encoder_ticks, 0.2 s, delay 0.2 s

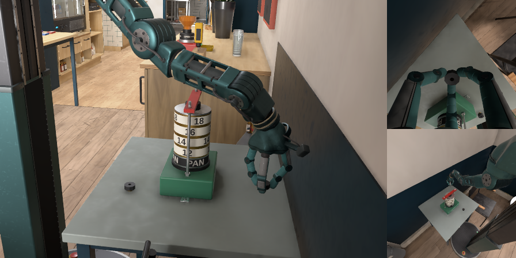R joints 28 43 36 33 -52 123, 596 -226 122, 0 0 -100, -97 -24 0, 25, tips 0 -20 152, 18 10 152, -19 11 152. Torso joints 787. Base. Camera 471 -1029 561, -6 93 -36, 100 8 4
2372,2540,2455,2425,1453,3449,25,0,-20,152,18,10,152,-19,11,152,787,0,0,2048

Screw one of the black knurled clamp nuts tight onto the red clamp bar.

2372,2507,2597,2387,1360,3516,10,0,-10,147,3,2,144,-5,3,145,787,0,0,2048
